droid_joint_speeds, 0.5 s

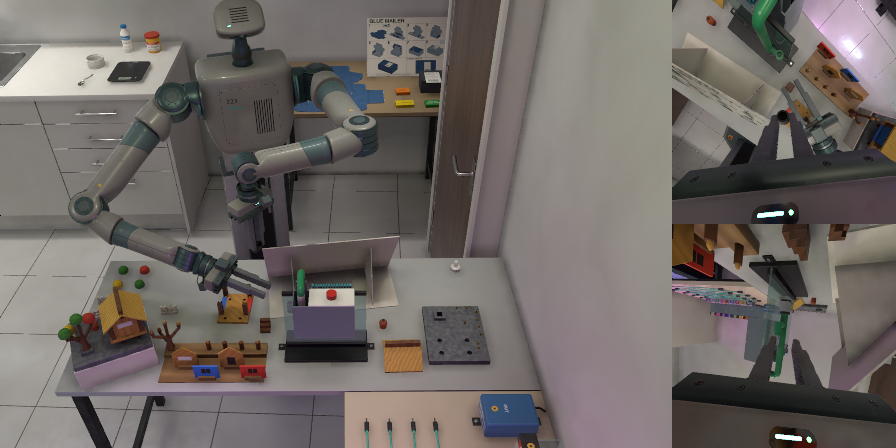R joints 47 50 -83 107 108 7 -51, 624 -77 177, 56 80 -20, -82 58 1, 30. L joints 95 7 -91 93 -87 88 118, 570 -77 314, 3 -1 -100, 54 -84 2, 20. Torso joints 809. Base. Camera 1949 -186 1491, -75 19 -63, 26 96 -2

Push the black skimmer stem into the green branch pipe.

[0.10, -0.12, -0.09, -0.13, 0.06, -0.01, 0.00, 0.77, 0.08, -0.05, -0.32, 0.13, -0.56, 0.01, 0.01, 1.00, 0.000, 0.000, 0.000, 0.000]
